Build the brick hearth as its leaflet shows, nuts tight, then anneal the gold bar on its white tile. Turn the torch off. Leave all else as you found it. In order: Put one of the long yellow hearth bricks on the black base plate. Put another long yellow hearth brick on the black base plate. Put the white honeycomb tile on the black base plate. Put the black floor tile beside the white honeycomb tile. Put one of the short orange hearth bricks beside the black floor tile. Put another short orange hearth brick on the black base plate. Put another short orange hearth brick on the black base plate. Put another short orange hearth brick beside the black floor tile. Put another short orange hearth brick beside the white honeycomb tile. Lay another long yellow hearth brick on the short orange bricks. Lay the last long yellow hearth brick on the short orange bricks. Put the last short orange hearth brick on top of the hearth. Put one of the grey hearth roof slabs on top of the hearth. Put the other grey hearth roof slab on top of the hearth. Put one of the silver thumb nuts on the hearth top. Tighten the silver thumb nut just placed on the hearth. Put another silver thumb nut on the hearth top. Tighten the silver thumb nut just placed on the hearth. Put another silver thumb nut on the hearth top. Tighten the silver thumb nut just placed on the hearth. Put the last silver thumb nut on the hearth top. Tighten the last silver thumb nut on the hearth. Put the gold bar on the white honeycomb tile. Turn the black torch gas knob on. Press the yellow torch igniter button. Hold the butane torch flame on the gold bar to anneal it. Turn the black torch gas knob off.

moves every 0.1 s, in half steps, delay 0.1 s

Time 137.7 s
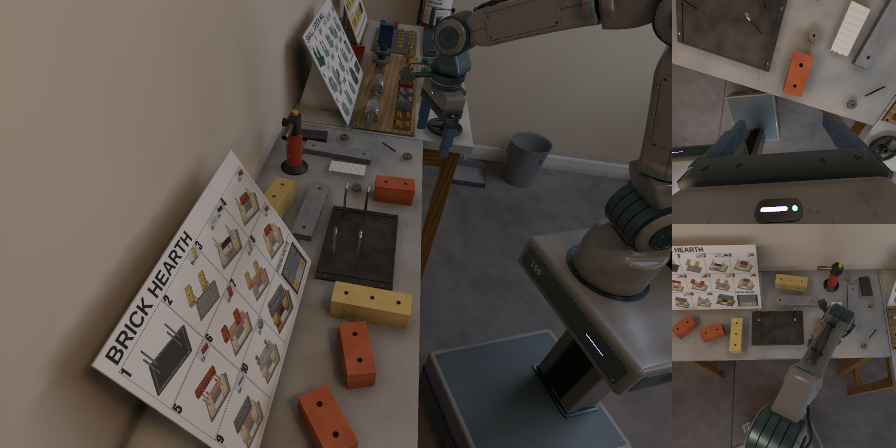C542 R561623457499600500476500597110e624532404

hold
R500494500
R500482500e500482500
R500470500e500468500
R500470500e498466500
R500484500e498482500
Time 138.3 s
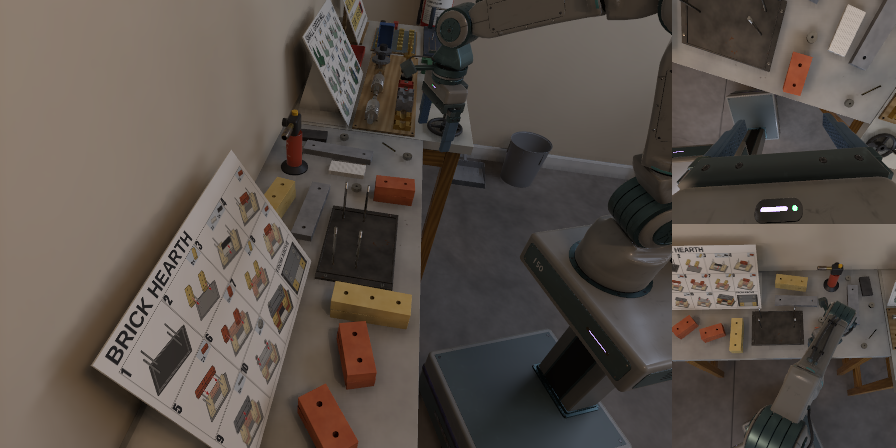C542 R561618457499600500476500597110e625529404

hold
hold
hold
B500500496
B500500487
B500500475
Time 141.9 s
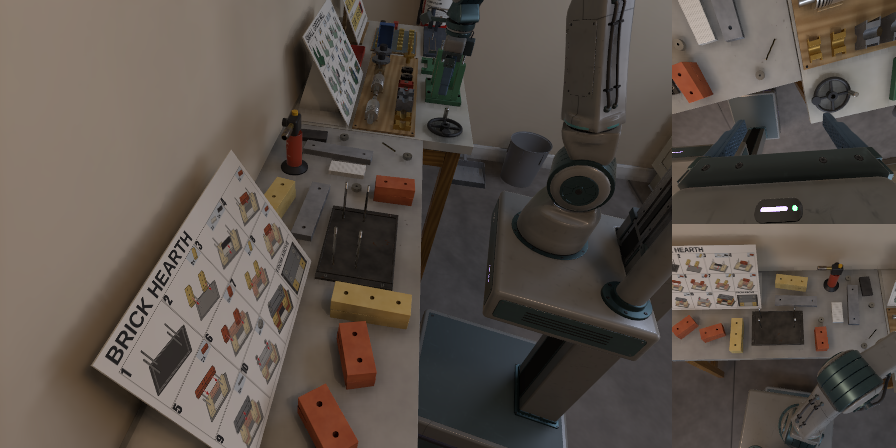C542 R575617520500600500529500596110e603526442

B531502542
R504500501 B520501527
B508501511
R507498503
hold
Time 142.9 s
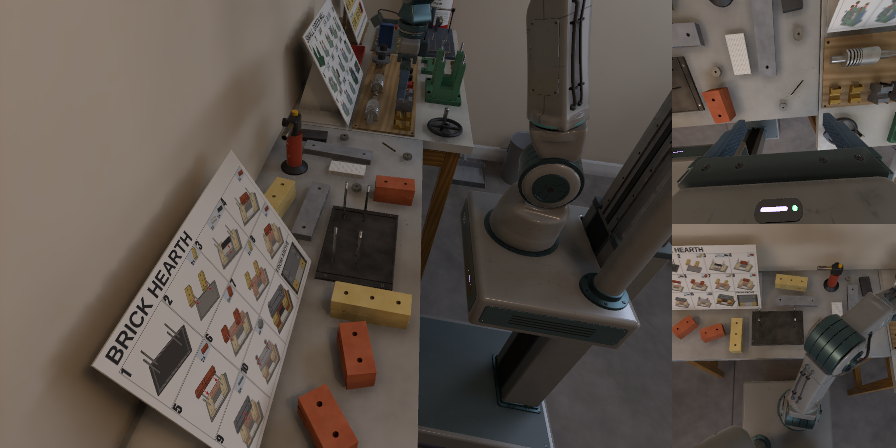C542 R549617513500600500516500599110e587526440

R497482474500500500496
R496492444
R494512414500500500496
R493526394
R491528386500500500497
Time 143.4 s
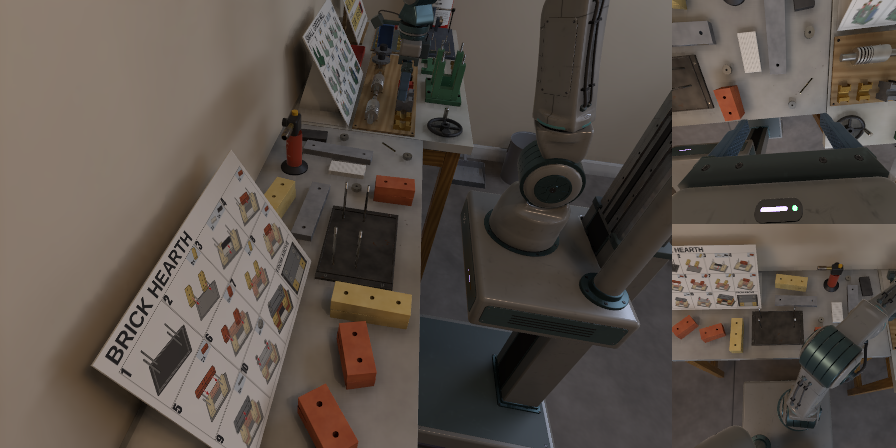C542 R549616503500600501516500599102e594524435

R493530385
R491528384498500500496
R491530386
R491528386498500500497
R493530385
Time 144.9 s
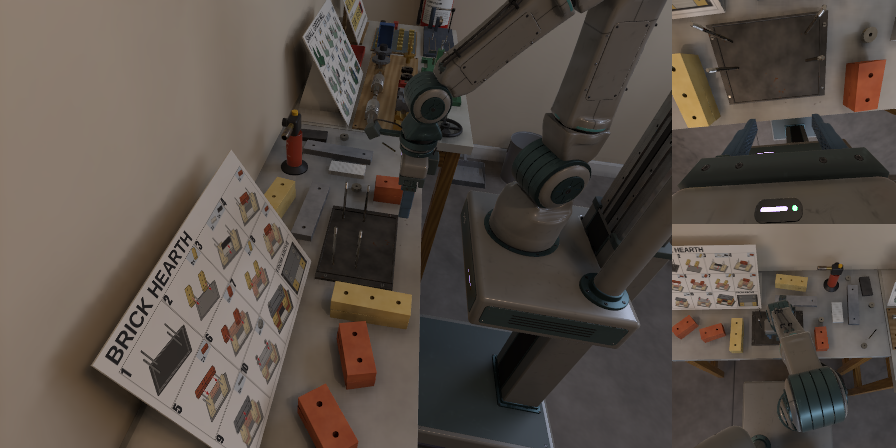C542 R544638416500600501517499599078e610521423

R489528384498500500497
R489528384
R489528384498500500496
R490528388
R490528398
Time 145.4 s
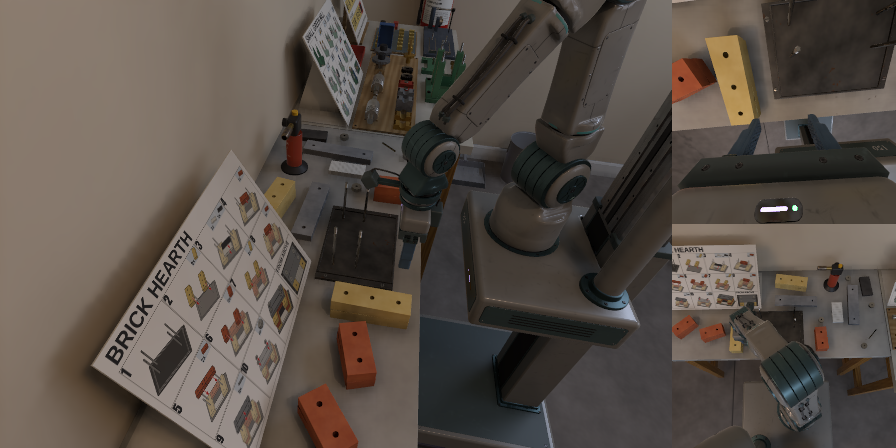C542 R542645387500600500517500599067e596523415

R492530424
R496528454
R498518480
R499506494500500502500
hold
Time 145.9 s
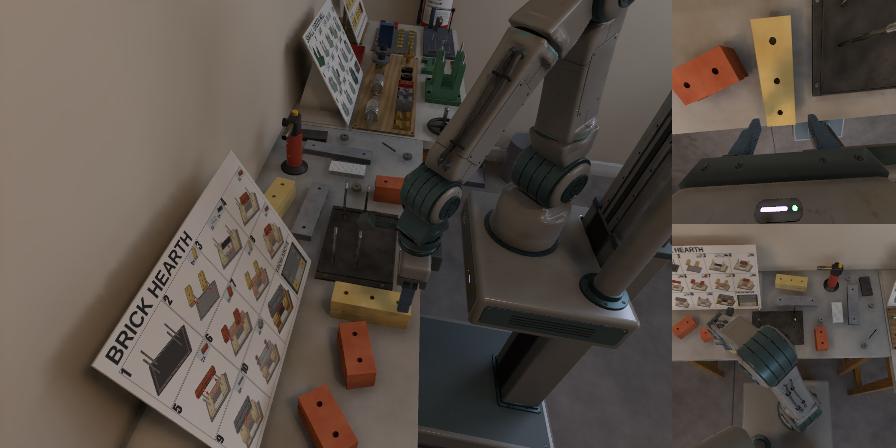C542 R541652370500600500517500599067e587527406

hold
hold
hold
R500514498e494506487
R499528494500502498500e482510479
R499536494
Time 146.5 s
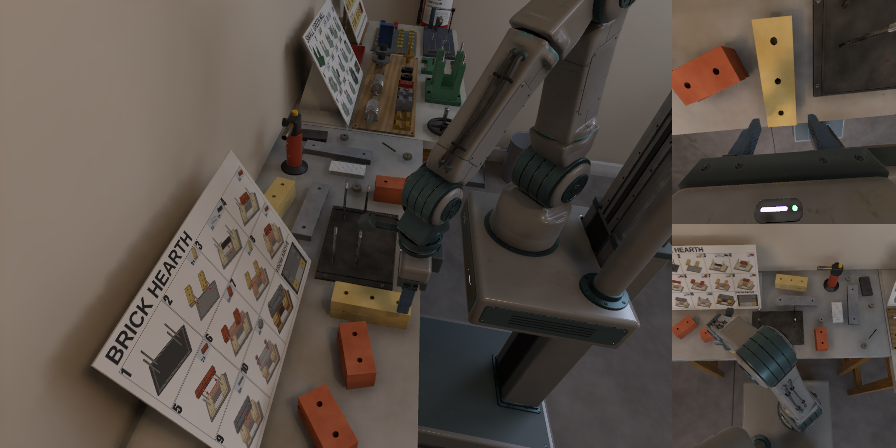C542 R540652370499600500517500599067e587527405

R499534496
R500532500
R500528500
R500518500
hold
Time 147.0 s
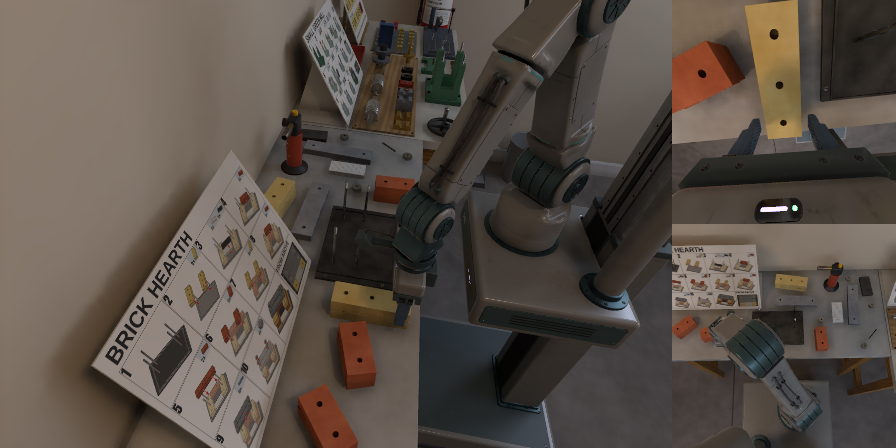C542 R540661369501600500518500598067e581530400

hold
R500498500500500500460
R500500500500500500460
R500500500500500500460
R500500500500500500490
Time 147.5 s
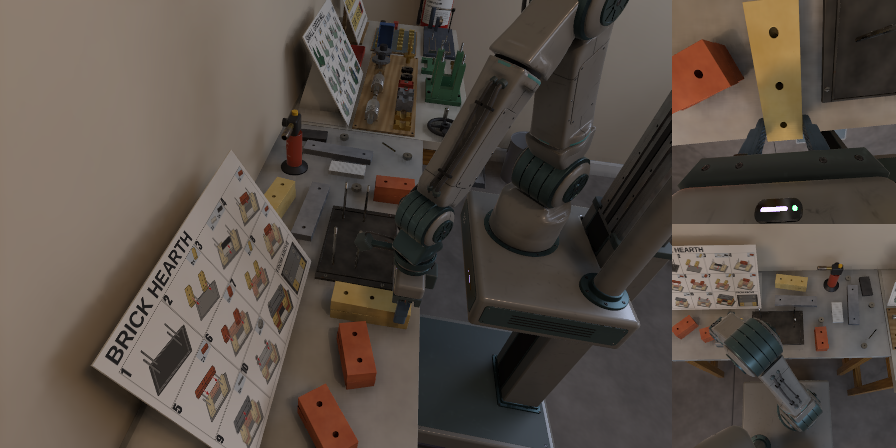C542 R540662369500600500518500598048e580530400

R500500500500500500490
R500500500500500500490
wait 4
R500484500
R500466502
R499438504
R498420513
R492416534
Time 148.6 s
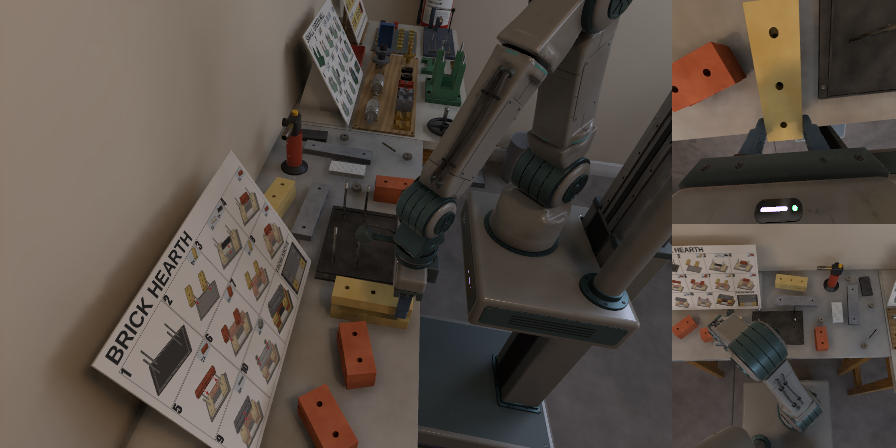C542 R540656369501600500518500598049e584528403

R488424559500498502500
R484438580
R484450590
R484460590500498500500
R484468582
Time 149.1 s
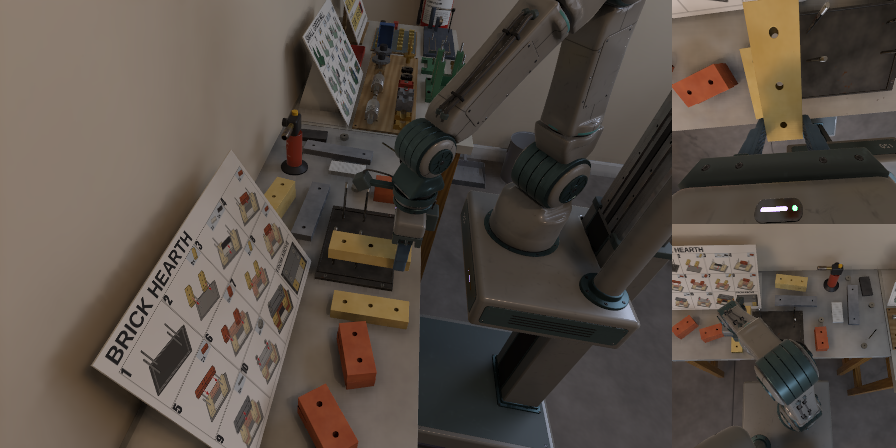C542 R537639384500600500517500599049e597523415

R487486561502498502500
R493504538502498502500
R497510517
hold
hold
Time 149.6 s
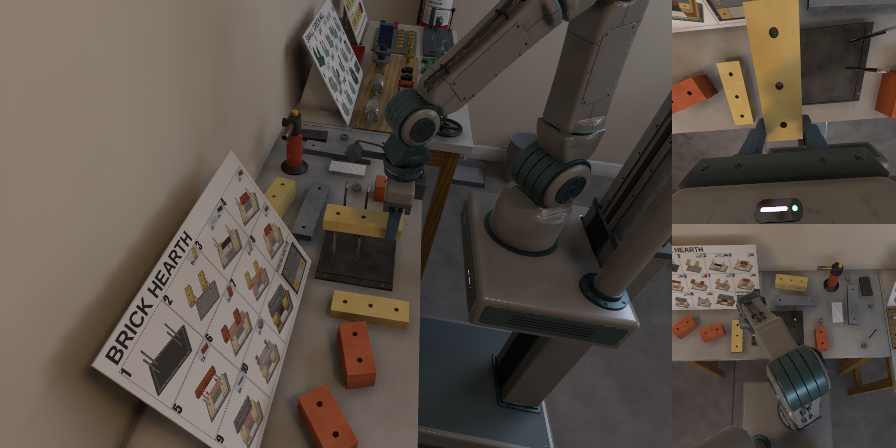C542 R535636398501600500515500599049e600522418

R500498500
hold
R500500498
R499502496499502504500
R497508494
R499512496
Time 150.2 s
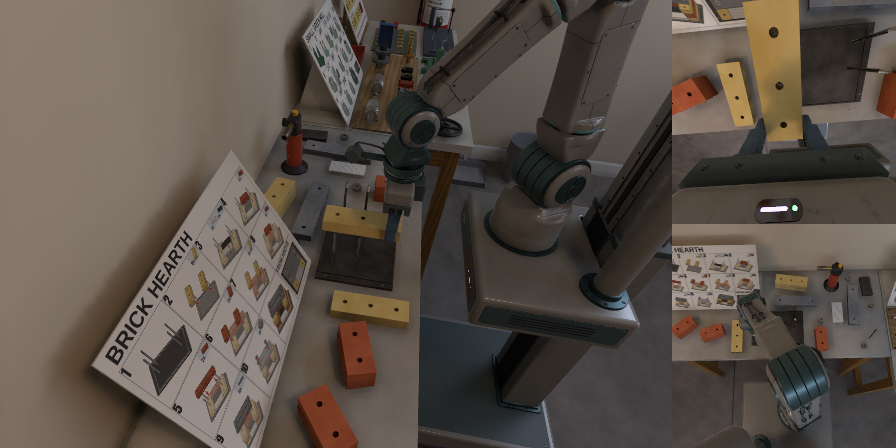C542 R534637397499600500516501599049e600522418

R500520498
R500526500
R500538500
R500554500
R500568500
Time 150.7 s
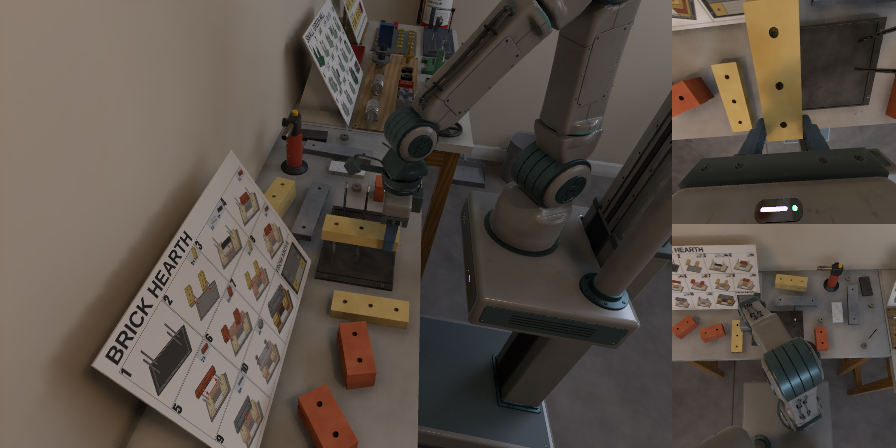C542 R534644397499600499516501599049e596523417

R500572500
R498570500
R500566500
R500552500
R500534500
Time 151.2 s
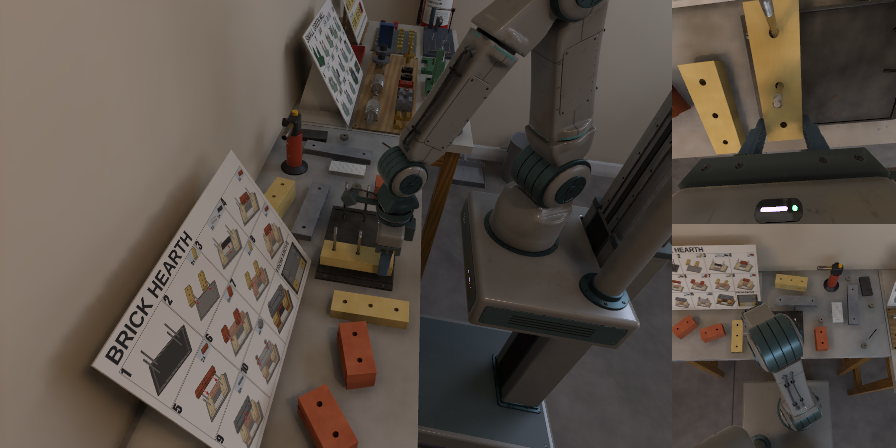C542 R534662397500600499516501599049e581528411

R500516502
R500506502
hold
hold
R500500500500500500510
hold
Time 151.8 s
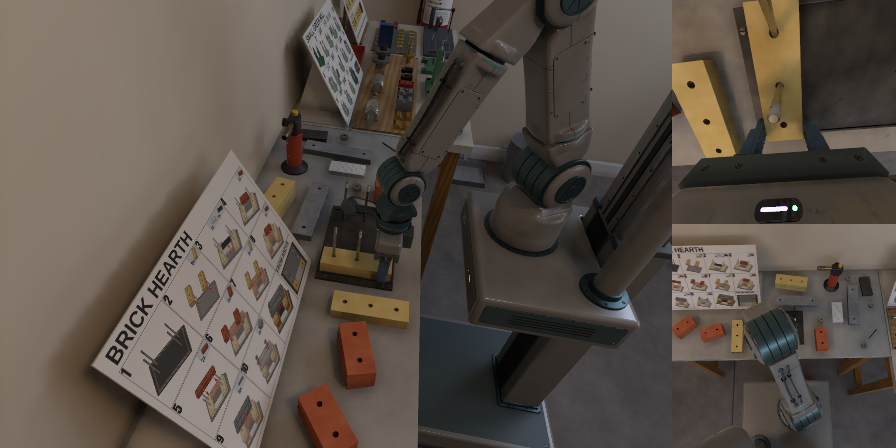C542 R534666397499600499516501599049e576530410

hold
hold
hold
hold
R500486500
R501470496500500500503
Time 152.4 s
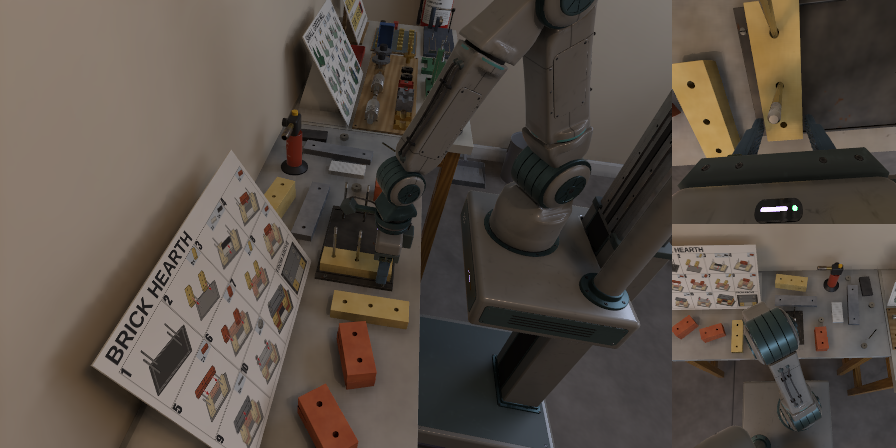C542 R534666397499600499516501599059e576530410

R506458477
R509460452500500500504
R515470424
R516482408502502500500
R519490405
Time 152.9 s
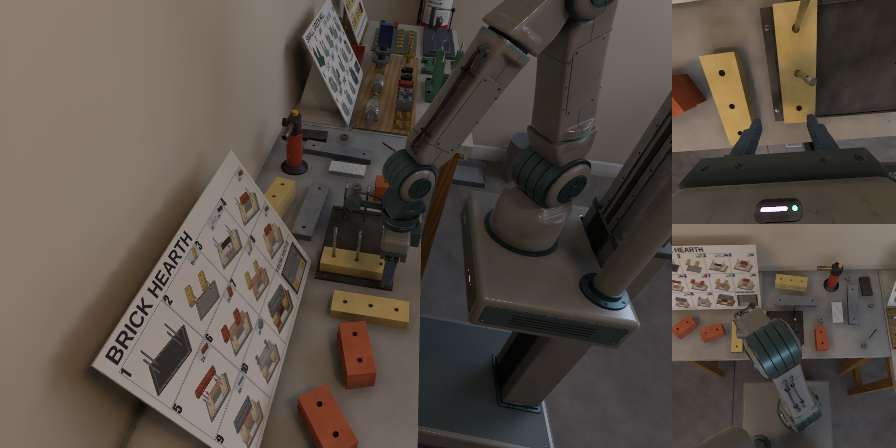C542 R536658388499600499516501599064e584527409

R517494414500502500500
R513502439
R507512462498502500503
R503512483
hold
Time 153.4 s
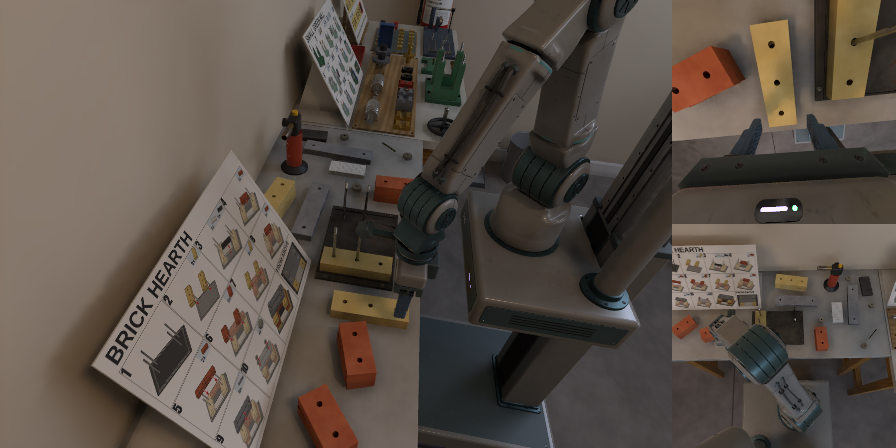C542 R540657370499600500518500598067e584529401

hold
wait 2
R500500500
hold
hold
R502514502500496500500
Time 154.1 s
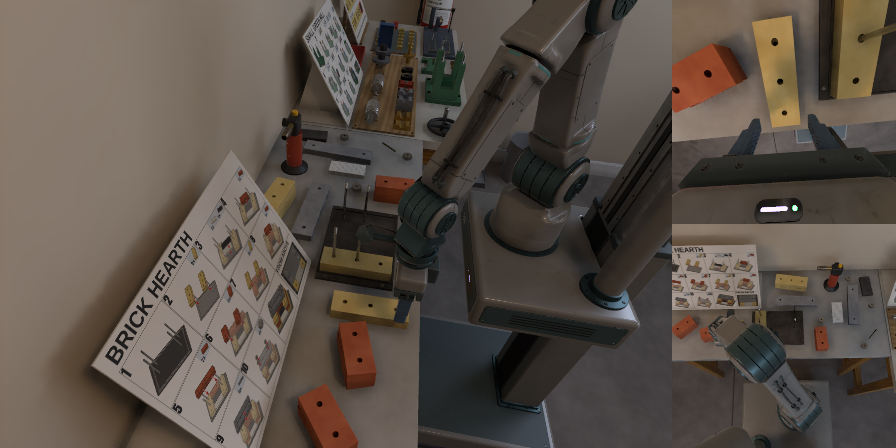C542 R540658369499600500518501598067e584529401

R502528502500492500500
R502536502
R500534502
R502532502500498500500
R500528502
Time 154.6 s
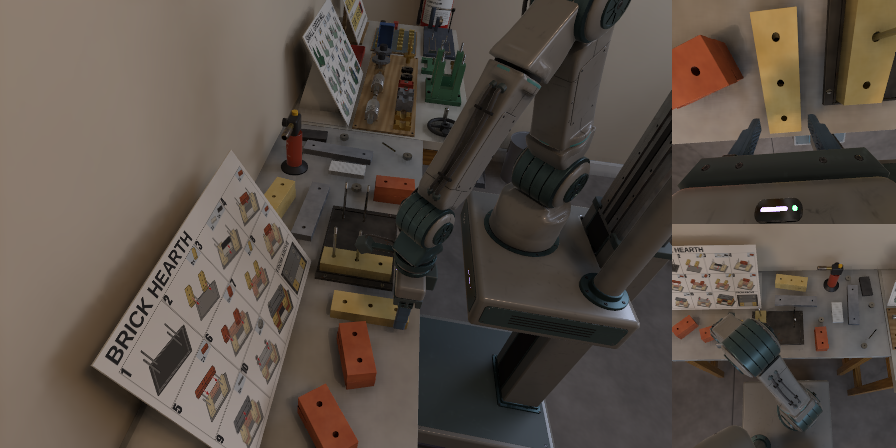C542 R540664369499600500515501599067e579531398

R500518500
hold
hold
R500498500500500500460
R500500500500500500460
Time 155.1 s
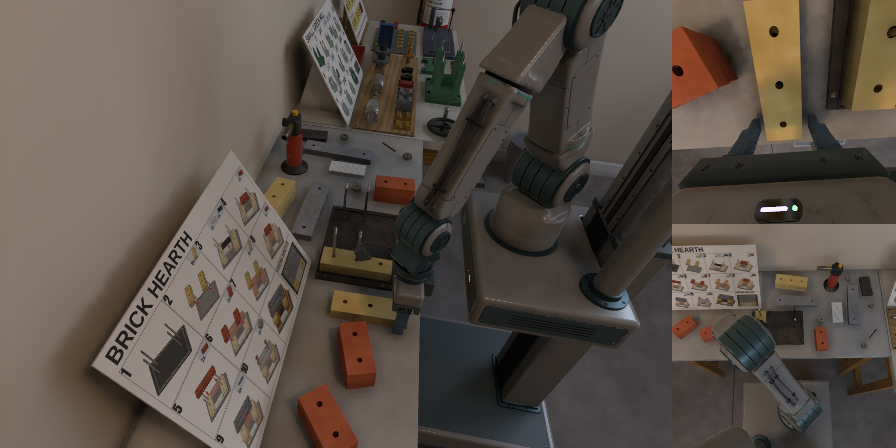C542 R541668370500600500514500599067e577533396

R500500500500500500460
R500500500500500500490
R500500500500500500490
R500500500500500500490
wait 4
R500480500
R500458500
R498426500
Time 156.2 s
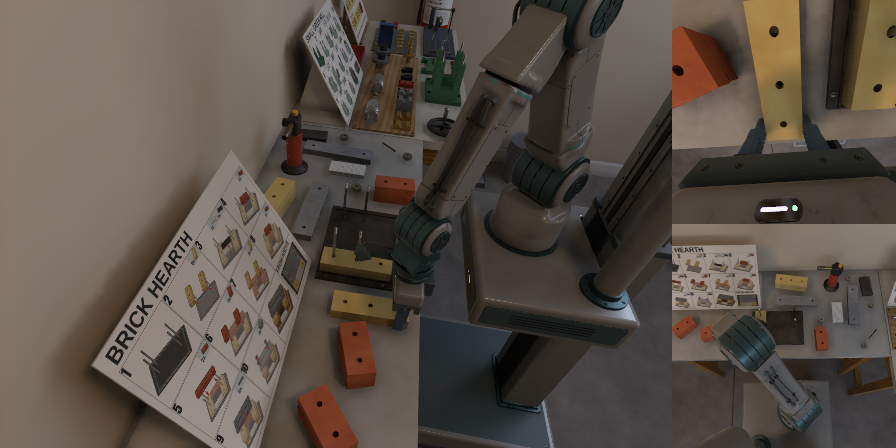C542 R541668370500600500514500599049e577533397

R499402504
R499388514
R500390535
R501412563500502500500
R502436589
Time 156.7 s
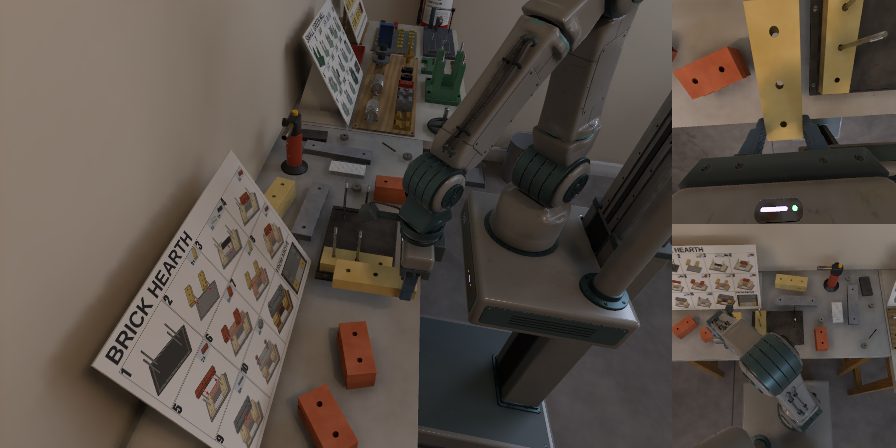C542 R540644372500600500514501599049e593524409

R502462609
R499478616
R501488620
R501492618
R501492620
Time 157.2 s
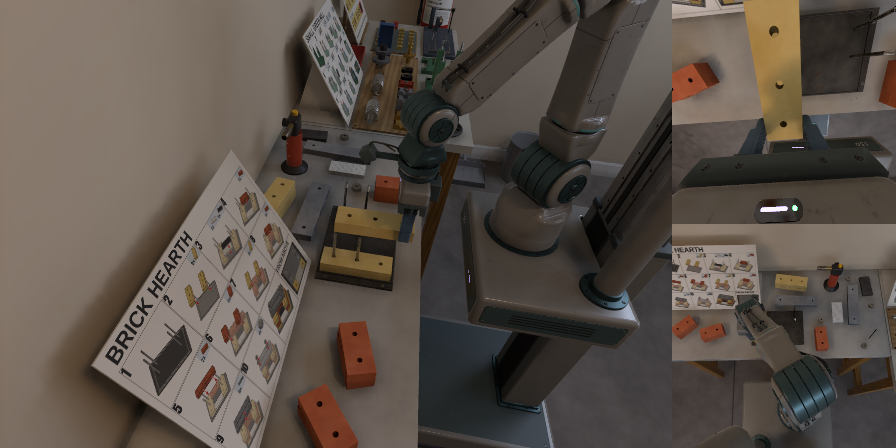C542 R540635398500600499515501599049e606521421

R501492618502502500500
R498494614
R499500606
R501510581500500502500
R499516553
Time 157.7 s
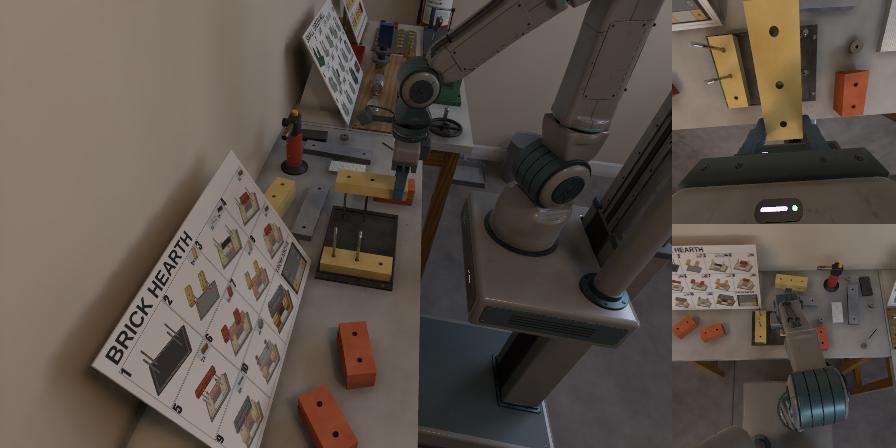C542 R540634427501600499515500599049e610521425

R500512524
hold
R500498500
hold
hold
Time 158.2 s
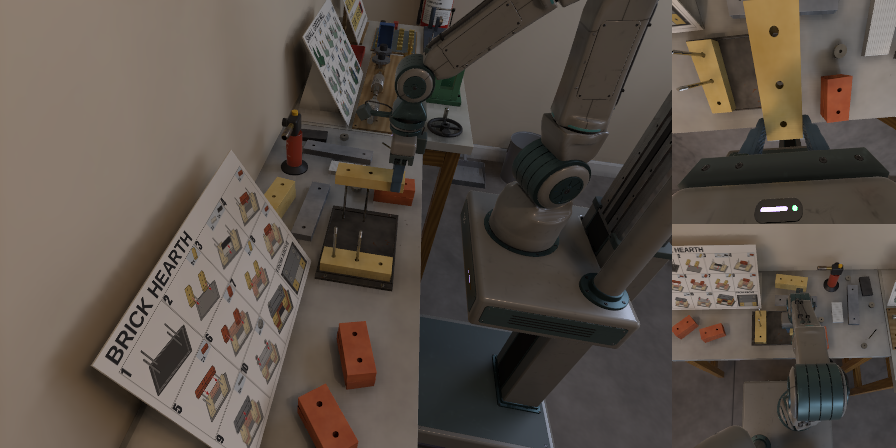C542 R540636434500600500515500599049e608521425

hold
R500502500
R498508502502500502500
R498514502
R500516500
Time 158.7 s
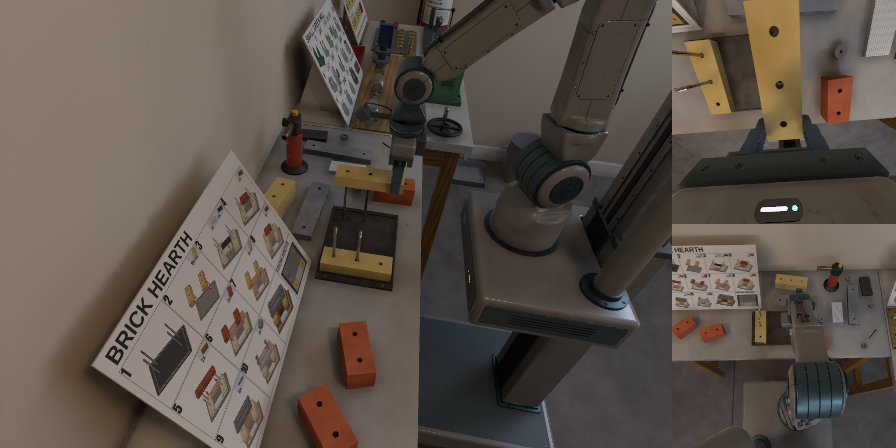C542 R540637434500600500515500599049e607521425

R500520500
R500528500
R498546500
R500562500
R500572502
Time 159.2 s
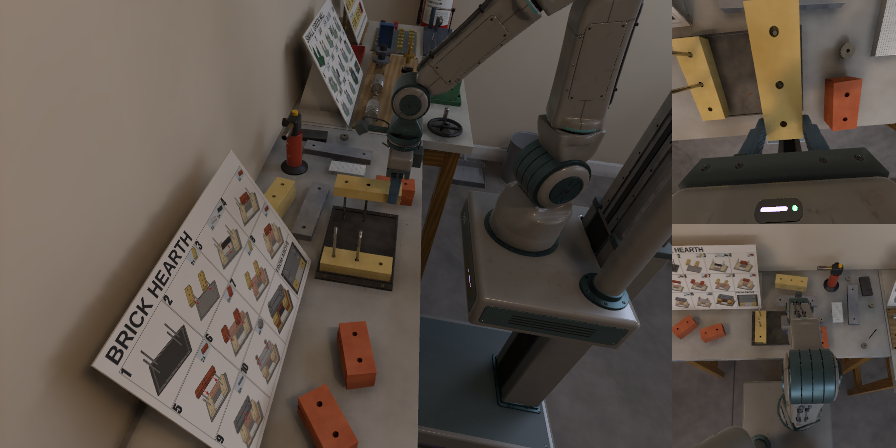C542 R540646434500600500515500599049e600522424

R500572502
R500568502e425522487
R500560500e433522490
R500544500
R500526500
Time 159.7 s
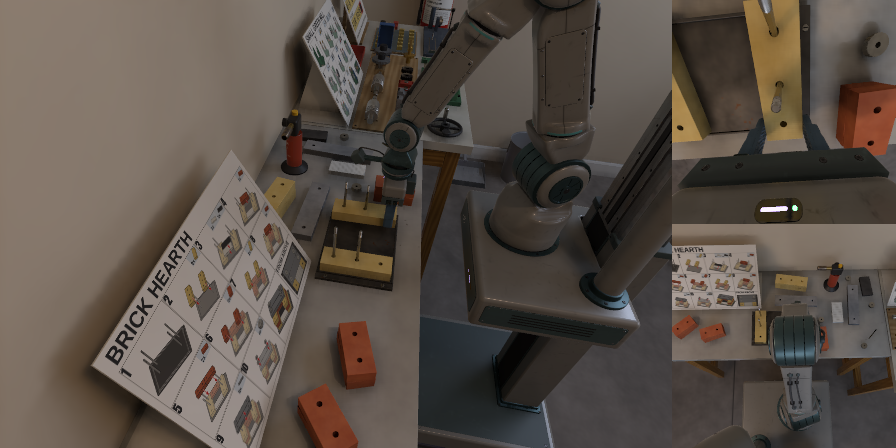C542 R540664434501600500515499599049e582527421

R500510502
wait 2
R500498500
hold
R500500500500500500510
hold
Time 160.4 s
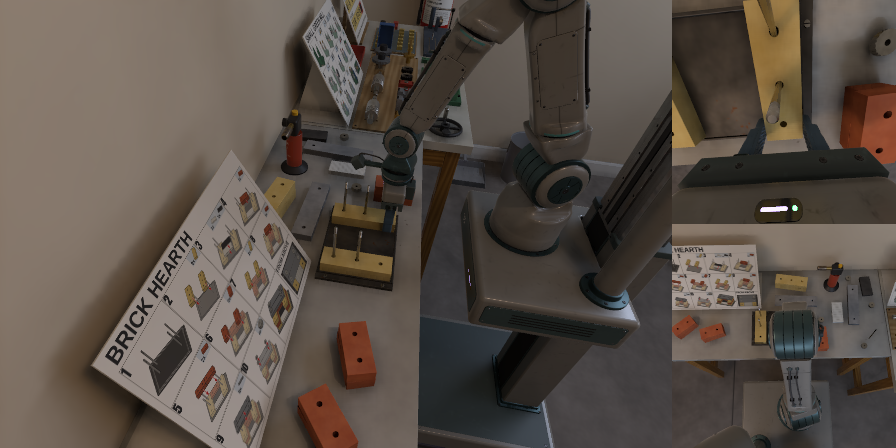C542 R540666435500600500516500599049e578528421

hold
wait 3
R500482500
R499462504
R491440526
R479436553
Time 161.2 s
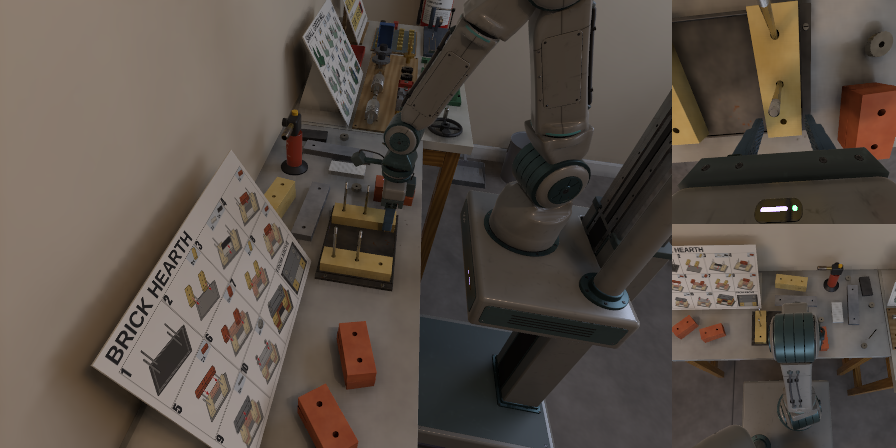C542 R540663435500600500515500599059e581527421

R466448581
R461468597500502498503
R457480608
R455484608
R455482610
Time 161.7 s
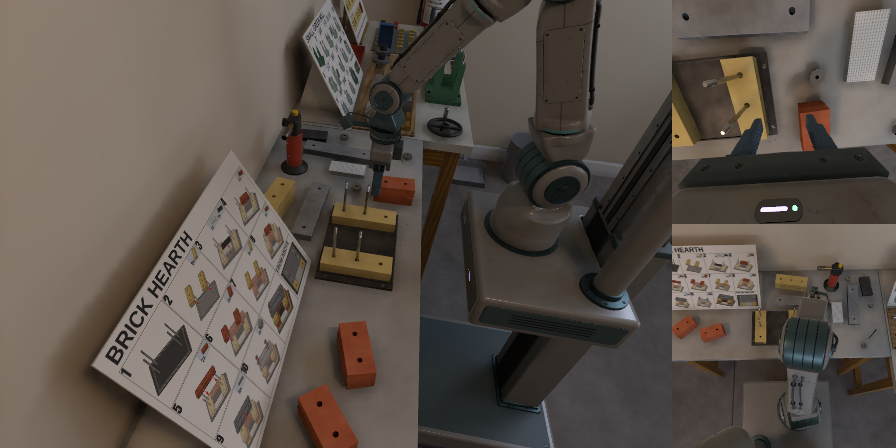C542 R532651454500600500516500599062e583526427

R455482610
R455484610
R458494603
R466528581
R477562555
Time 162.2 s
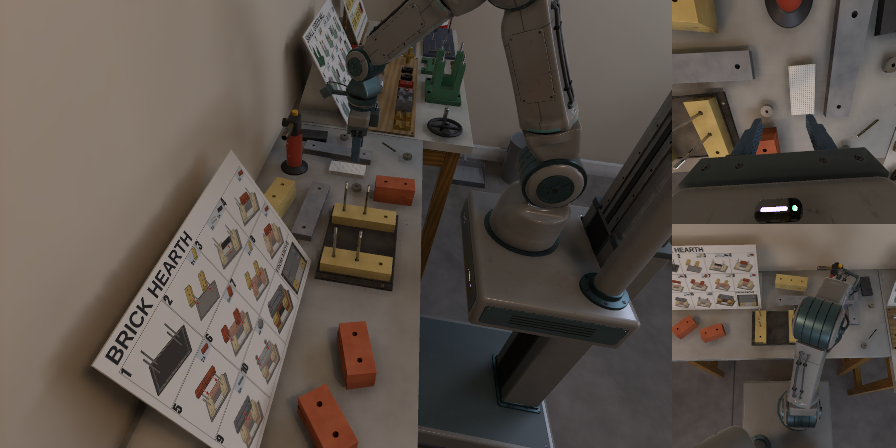C542 R520648481500600500516500599062e571532437

R489570526
R496556509
R500530500
hold
hold
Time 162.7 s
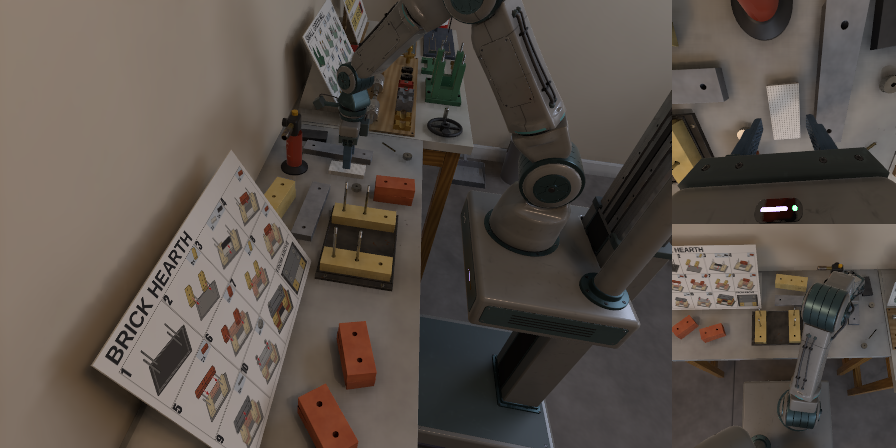C542 R517661489500600500516500599062e561540444

hold
R500510500
R500520502e486510503
R501528504e483514505
R501528504e485514507
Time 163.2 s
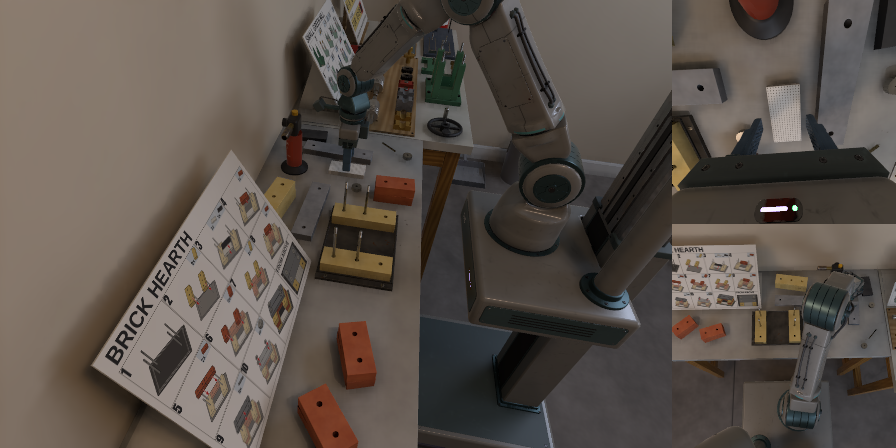C542 R517662489500600500516500599062e560541444

R500528502
R500522500
R500512500
hold
hold
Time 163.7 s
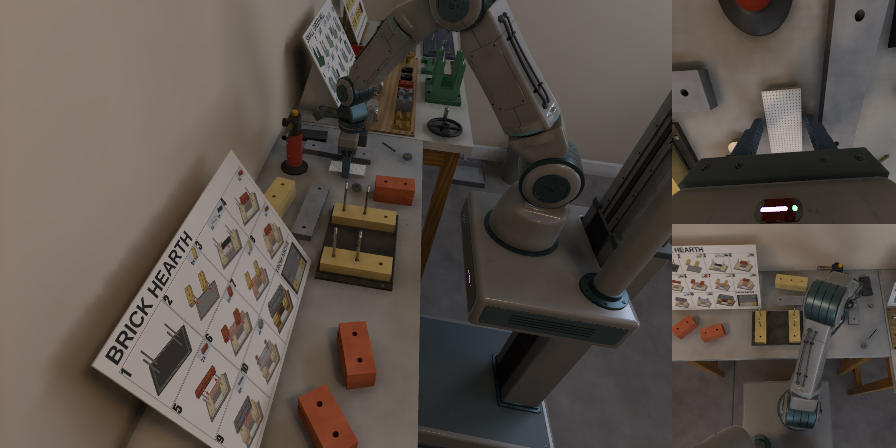C542 R517669489500600500516500599062e557544446

R500500500500500500460
R500500500500500500460
R500500500500500500460
R500500500500500500490
R500500500500500500490
R500500500500500500490
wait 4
R500482500
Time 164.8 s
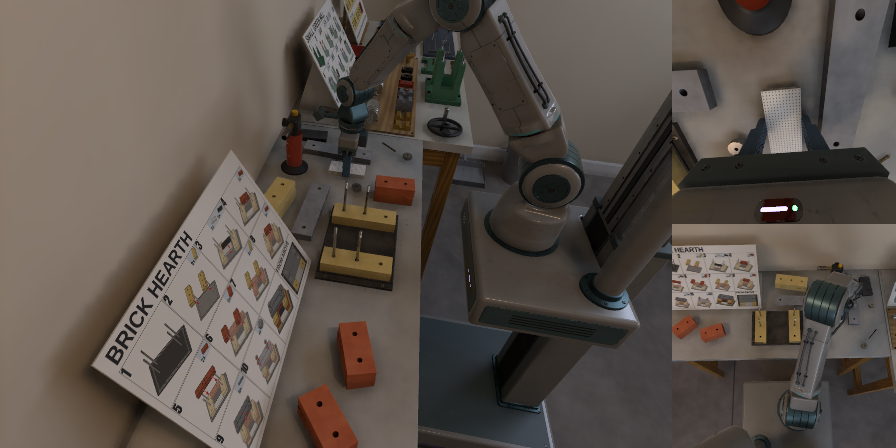C542 R517669489500600500516500599048e557544446

R502462498
R505432493
R513414481500504500500
R524414463500516500500
R538430442500532500500
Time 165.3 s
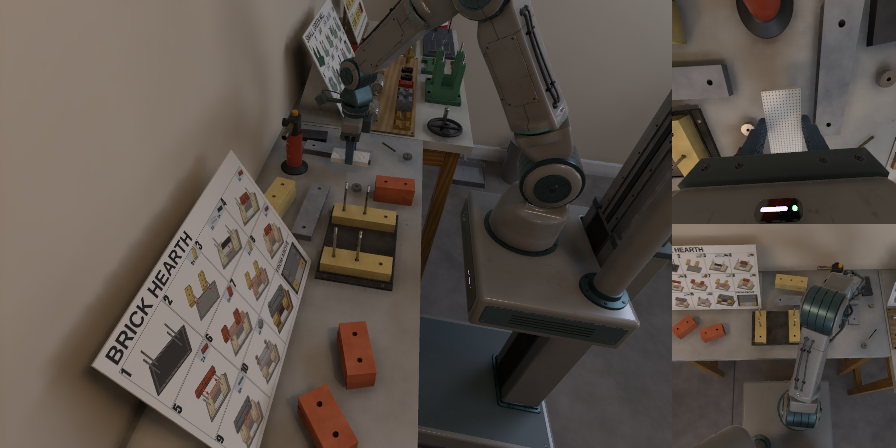C542 R519655487500600500518500598048e564538441

R549456424500546500500
R557474410498556500500
R560486404498560498500
R559490402500558498500
R552492397500560498500
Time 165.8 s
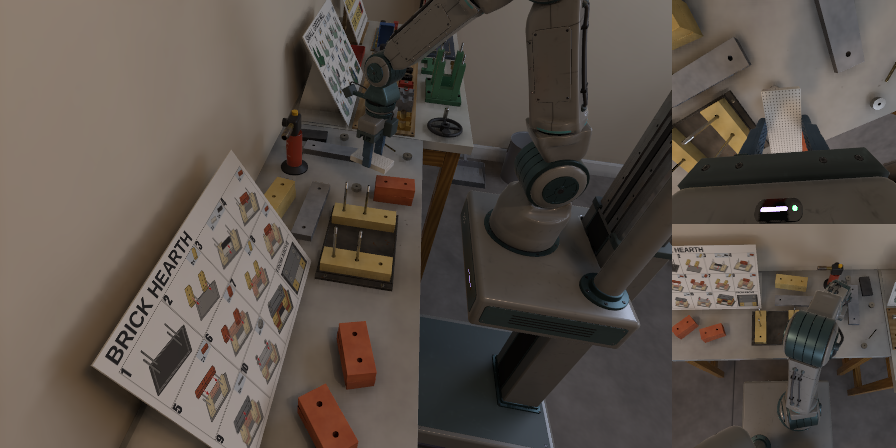C542 R532646467500600500558500582048e582527429

R544492394500564500500
R529492391498568500500
R514490390500570500500
R498492389500572500500
R487494393500574500500
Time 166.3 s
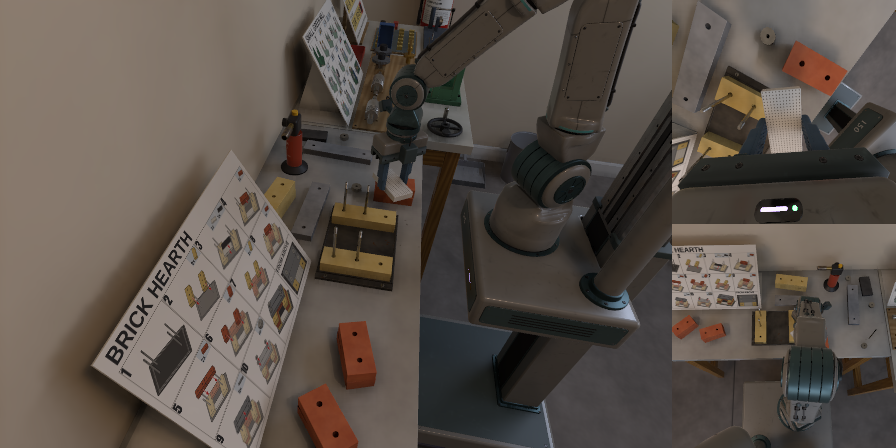C542 R540643440500600501593500538048e599522424

R481502408498576500500
R480516424498572500500
R482542436498550500500
R486564446
R492566467
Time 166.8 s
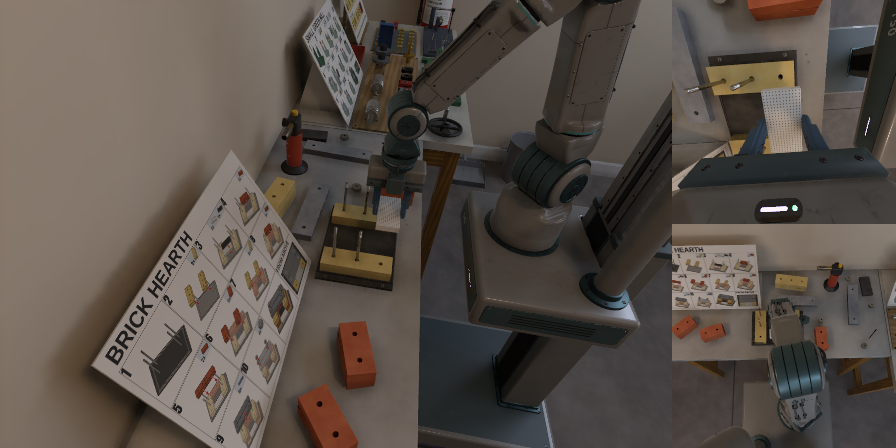C542 R537649419500600500599500485048e596523418

R496552487
R500528498
hold
R500500502
hold
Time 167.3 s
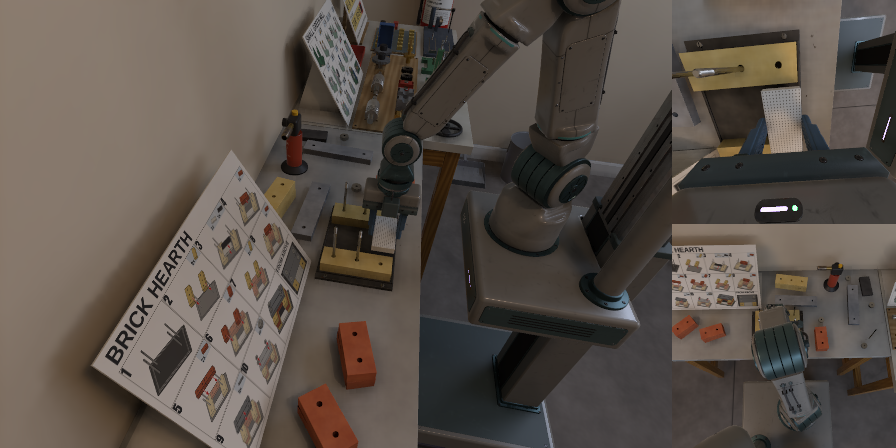C542 R536658416500600500599500485048e586526413

hold
R500504500
R502508502
R502512502
R500512502
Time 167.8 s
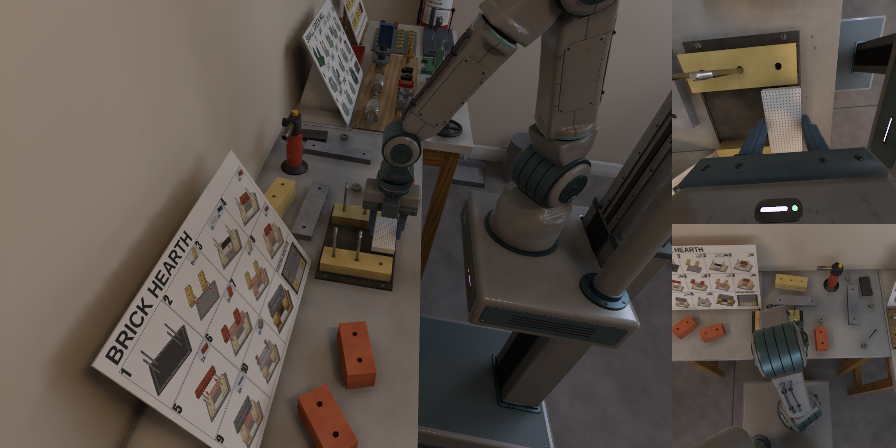C542 R536659416500600500599500485048e585526413

R500514500
R500518500
R500522500
R500526500
R500522500
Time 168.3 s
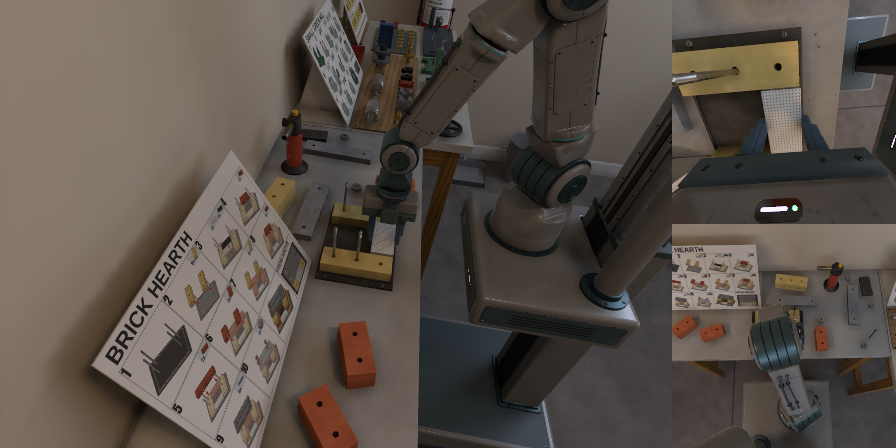C542 R536663416500600500599500485048e581528412

R500518500
hold
hold
hold
R500500500500500500510
R500500500500500500507
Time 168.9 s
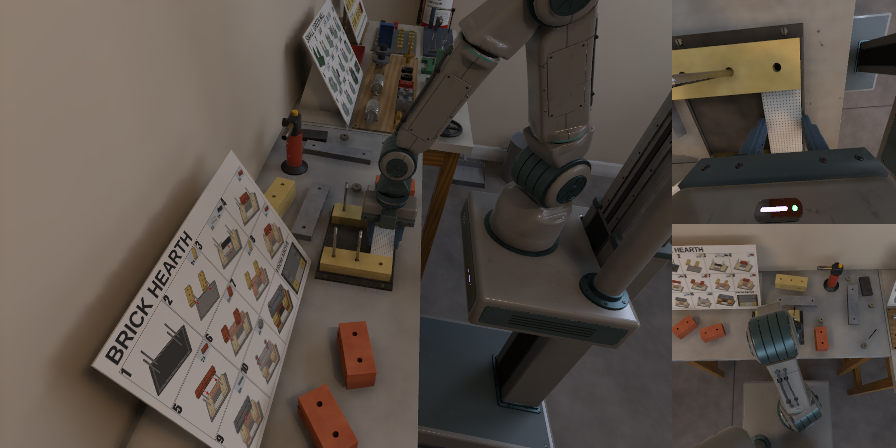C542 R536666416500600500599500485048e577530411

hold
hold
hold
hold
R500482500
R500458500
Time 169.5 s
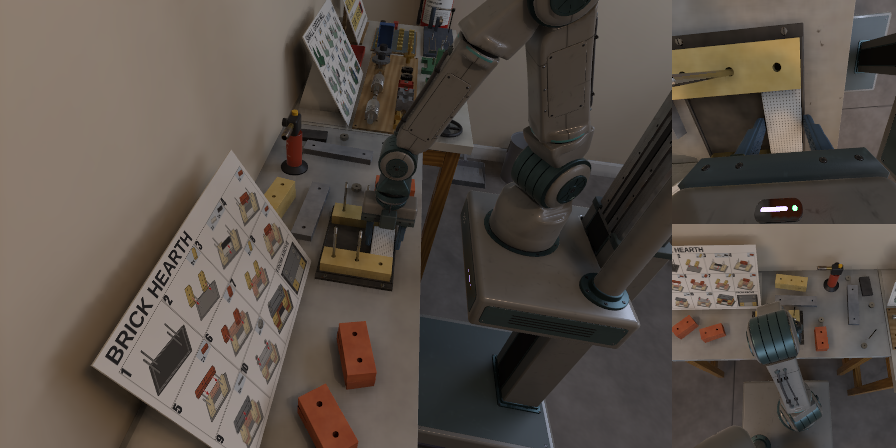C542 R536666416500600500599500485055e577530411

R500426500
R499404504
R493392519
R489398541500496500500
R480426567500478500500
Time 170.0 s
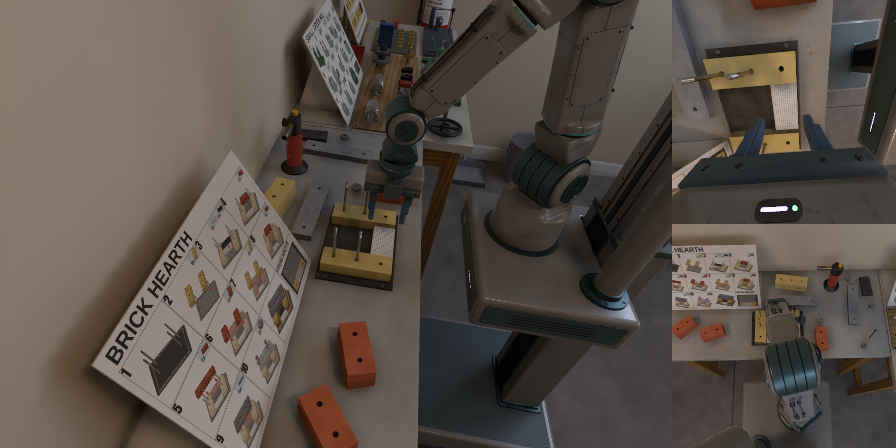C542 R535645418499600500599500485055e594523417

R471460589500456498500
R464490604500446498500
R462508613500448500500
R464514616502452500500
R464516616502452500500
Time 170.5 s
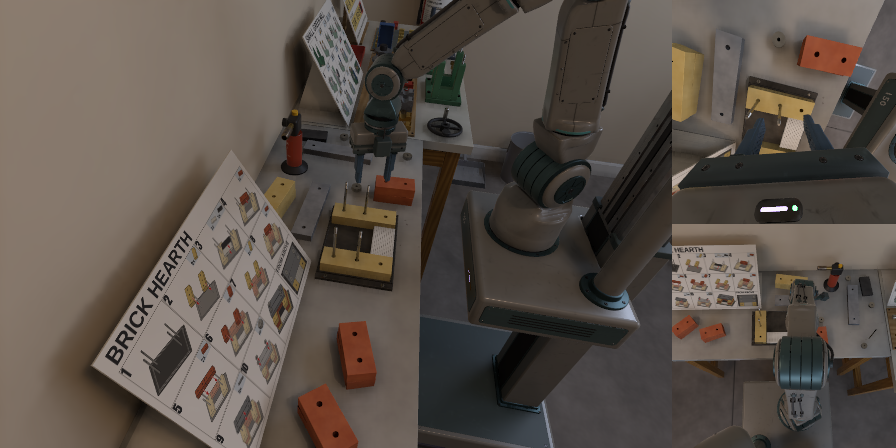C542 R527639442500600499598500522055e594523421

R462516615500452500500e424524516
R462516615500452502500
R462514615502452502500
R464514614502452500503
R462516615500452500500
